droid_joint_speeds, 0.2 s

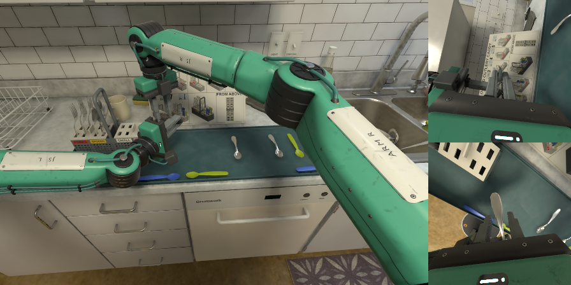R joints 99 -8 -87 49 -84 97 14, 676 126 1106, 0 0 -100, 69 -73 0, 32. L joints 91 47 -109 124 -24 -51 -159, 633 82 1102, 87 -50 1, 0 -1 -100, 9. Torso joints 647. Base. Head -3 41. Camera 140 -3 1446, 75 -4 -66, -6 -100 0

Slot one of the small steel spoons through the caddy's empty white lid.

[0.01, -0.01, 0.01, -0.02, 0.01, 0.01, -0.01, 0.71, 0.00, 0.00, 0.00, 0.00, 0.00, 0.00, 0.00, 1.00, 0.000, 0.000, 0.000, 0.00, 0.00, 0.00]
